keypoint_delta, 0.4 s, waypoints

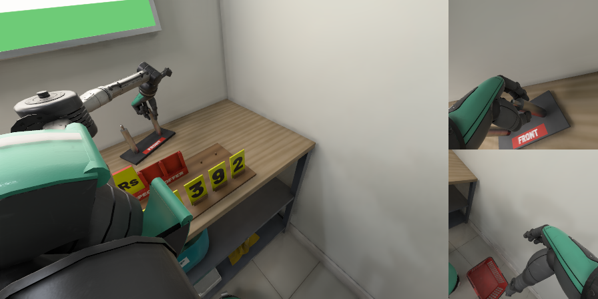R 339 93 -174, 0 100 -1, 61 0 79, 96, tips 15 -12 123, 21 106 124, 4 106 125, -13 107 122, -28 104 102. L -357 364 682, 1 100 0, 88 -1 -47, 17, tips 15 -32 124, 24 -64 125, 6 -63 124, -10 -40 59, -21 -40 54. Base. Head 48 36. Camera 480, -6 65 76, 100 10 0

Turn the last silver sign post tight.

R500500500500501502502500501 L499497500471500497526500506t503475490i498513495m500511495r500499498l500499498 B500500500 E499499
